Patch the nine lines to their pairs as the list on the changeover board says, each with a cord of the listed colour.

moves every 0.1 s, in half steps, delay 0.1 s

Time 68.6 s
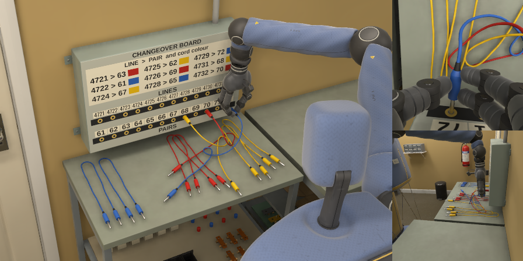C537 R541795675497600506414500450008t500482676i515512677m485511678e629689602

R494494507
hold
R496496501
hold
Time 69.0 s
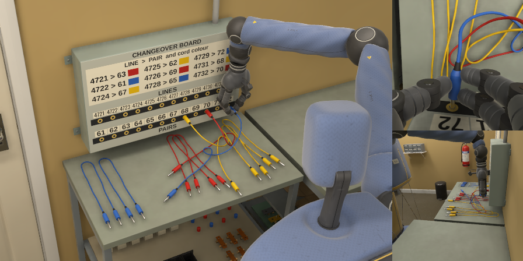C537 R541795676497600506414500450008t500482676i515512677m485511678e628689603

hold
hold
R502500495503498503500t500512495
R505504491506496504500t500506498i500496499m500495498
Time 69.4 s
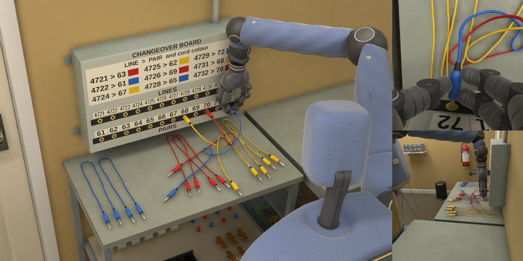C537 R541795676497600507414500450007t500482676i515512677m485510678e629689603

R509506490506494504500t500499500i500501500m500501500
R508508488506494504500t500498500i500502500m500502500
R506506489t500505498i500497499m500495498
Rt500521491i500485494m500482492
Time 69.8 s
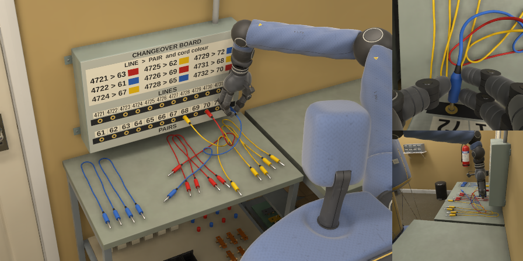C537 R542797675493599511416500446012t500479676i515514677m485513678e635690602

Rt500534483i500474488m500471486
Rt500537479i500472486m500467483
Rm500468483
hold
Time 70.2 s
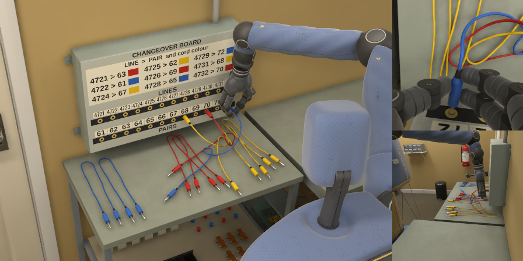C537 R542797675493599511416500446006t500483675i515511677m485512678e636690602

hold
R498496501
R496494506
R493494509
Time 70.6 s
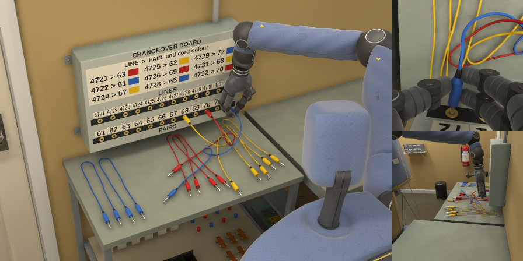C537 R542797675493599511416500446006t500483675i515511677m485512678e635690602

R492496512
R490494513e479500502
R489494515
R488496520
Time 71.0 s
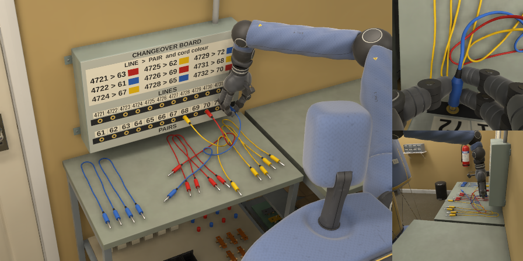C537 R541797677493599510416500446006t500483675i515511677m485512678e632690602

R490496517
hold
hold
hold
